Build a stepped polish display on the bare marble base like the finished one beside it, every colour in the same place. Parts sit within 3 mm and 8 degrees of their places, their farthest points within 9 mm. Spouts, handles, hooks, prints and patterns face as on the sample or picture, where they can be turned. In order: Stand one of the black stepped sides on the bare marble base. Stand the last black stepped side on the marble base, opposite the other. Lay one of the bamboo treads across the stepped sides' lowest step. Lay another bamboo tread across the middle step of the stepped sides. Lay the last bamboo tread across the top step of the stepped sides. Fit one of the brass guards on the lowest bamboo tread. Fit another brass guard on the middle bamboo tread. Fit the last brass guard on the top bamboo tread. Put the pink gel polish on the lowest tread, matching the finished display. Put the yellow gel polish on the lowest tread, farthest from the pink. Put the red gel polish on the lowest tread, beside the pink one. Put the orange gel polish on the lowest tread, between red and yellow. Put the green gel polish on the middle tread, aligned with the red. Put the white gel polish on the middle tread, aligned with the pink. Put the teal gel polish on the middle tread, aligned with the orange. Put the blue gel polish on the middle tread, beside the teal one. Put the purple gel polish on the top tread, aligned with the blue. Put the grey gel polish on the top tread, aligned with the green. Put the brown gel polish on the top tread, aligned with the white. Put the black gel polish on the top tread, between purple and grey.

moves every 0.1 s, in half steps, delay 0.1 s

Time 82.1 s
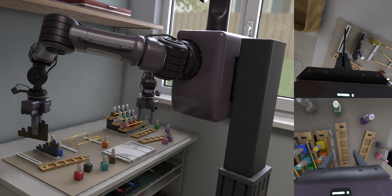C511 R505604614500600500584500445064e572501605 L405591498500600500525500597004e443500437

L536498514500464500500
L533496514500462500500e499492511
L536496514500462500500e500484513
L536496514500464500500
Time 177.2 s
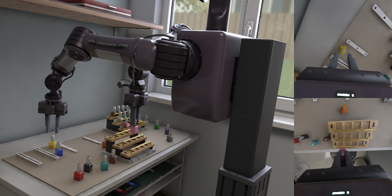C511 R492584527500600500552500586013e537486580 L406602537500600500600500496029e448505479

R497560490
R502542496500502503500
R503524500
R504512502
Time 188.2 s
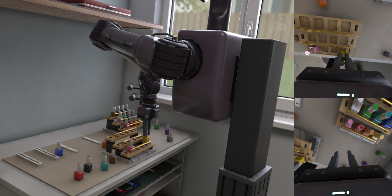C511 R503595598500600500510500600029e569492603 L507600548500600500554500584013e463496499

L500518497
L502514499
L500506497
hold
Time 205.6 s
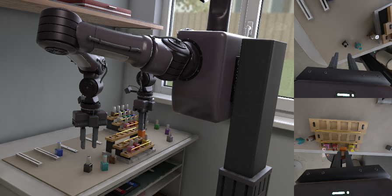C511 R501592540500600500543500590013e546490590 L456595484500600500588500547029e450499416

R504524499
R503512500
hold
hold
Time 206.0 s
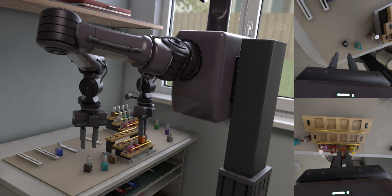C511 R502597540500600500543500590013e545494590 L456595484500600500588500547029e450499416

hold
R500510500
R500520500
R502524499
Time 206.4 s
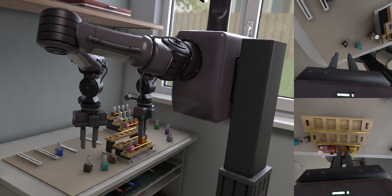C511 R501599540500600500543500590013e544495590 L456595484500600500588500547029e450499416

R502520499
R502518499
R503514500
hold
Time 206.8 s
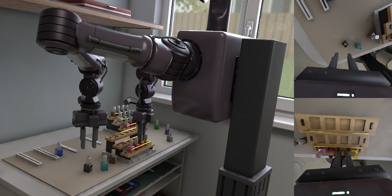C511 R501603540500600500543500590013e543498590 L456595484500600500588500547029e450499416

hold
R503500500500502500510
hold
hold
hold
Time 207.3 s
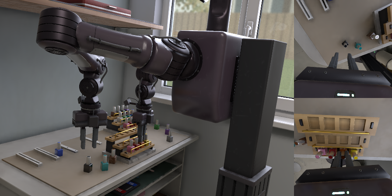C511 R501604540500600500544500590013e542498590 L456595484500600500588500547029e450499416

hold
hold
hold
hold
R503480500
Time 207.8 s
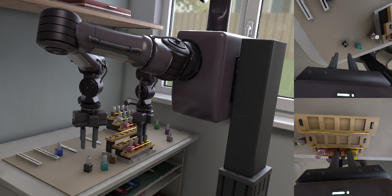C511 R501604540500600500544500590023e542498590 L456595484500600500588500547029e450499416

R503460500
R504444505500498500500e514460501
R505438512500496500506e521460506
R508454528502490499500e526470512
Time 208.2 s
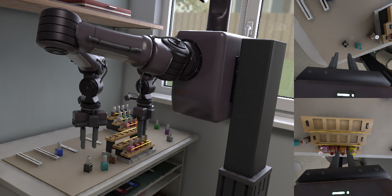C511 R501596541500600500543500590023e545493590 L456595484500600500588500547029e450499416

R514478546503484497500e529480515
R519494571505476496500e538482520
R521500592503468495500
R524502601503466495500
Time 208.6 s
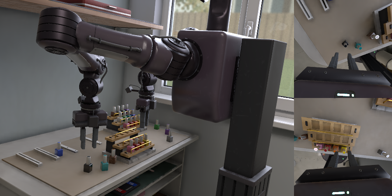C511 R504590551502600502532497595029e552488593 L456595484500600500588500547029e450499416

R525502605505464493500 L503498500
R526500607505462493500
R525500605503464492500
R525502605503464492500e528488508
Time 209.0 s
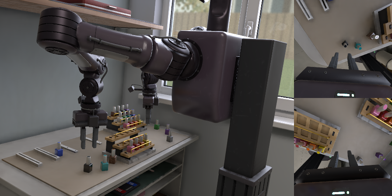C511 R509591574506600506504494600029e563485598 L456595484500600500588500547029e450499416

R525502605503462492500e528498511
R526500607503462492500e527512513
R527502606502464490500
R525500605502464490500e515512508
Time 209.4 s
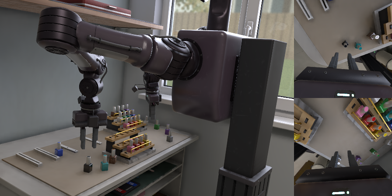C511 R514591598510599510476493597029e571485601 L456595484500600500588500547029e450499416

R525500605502464490500e512514508
R526502604502464490500e505514506
R523500604502464490500e500518506
R524500598502466490500e491522505
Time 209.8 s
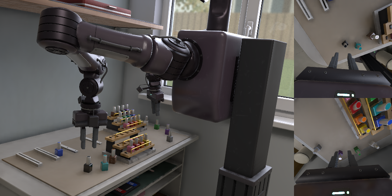C511 R519592621514598514451495587029e574488603 L456595484500600500588500547029e450499416

R522504590502468490500e487522503
R516512568501476492500e484528503
R512524542500484494500
R508532522500490497500
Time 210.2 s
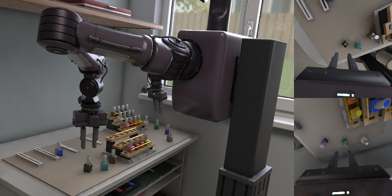C511 R523593641518597518432499573029e573492604 L456595484500600500588500547029e450499415

R502532509
R501524502
R502514499e494520502
hold
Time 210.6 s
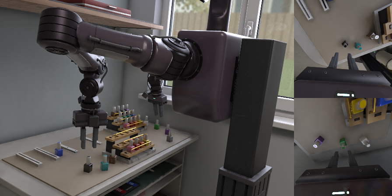C511 R524600644518597518429500570029e571496604 L456595484500600500588500547029e450499415

hold
hold
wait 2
R500498497
hold
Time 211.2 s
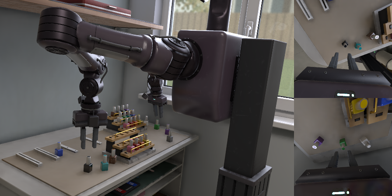C511 R524601644518597519429500570029e571498605 L456595484500600500588500547029e450499416

hold
hold
R499514498
R496528498
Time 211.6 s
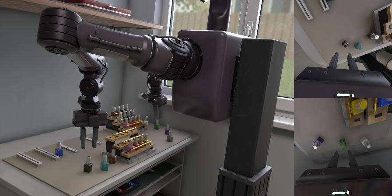C511 R524601644518597519429500570029e571498605 L456595484500600500588500547029e450499416

R497538497
R502538499500498500480e487538500
R503528500e493532501
R504514499e494516500
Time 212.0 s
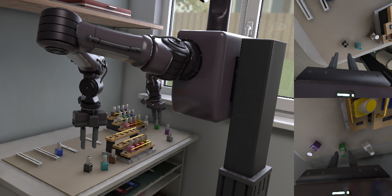C511 R523609644518597518428500570029e569503605 L456595484500600500588500547029e450499416

R502504499e497508500
Re493506498
hold
hold
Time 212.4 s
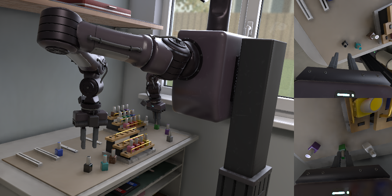C511 R523611644518597519428500570013e569505605 L456595484500600500588500547029e450499415

hold
hold
R502480499
R502462496500502500500
R501452492500504500500
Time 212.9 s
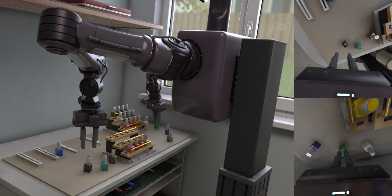C511 R523608644518597519428500570013e569504605 L456595484500600500588500547029e450499415

R498454483498506501500
R491464468500514503500
R487478451500520503500
R481480435498528504500
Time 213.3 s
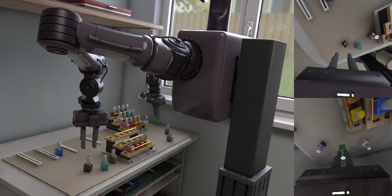C511 R521600639518597517434499575013e572500605 L456595484500600500588500547029e450499415

R476478423497534505500
R475476416497536505500e479482491
R475476413498536504500e473472487
R475474416498536504500e471472485
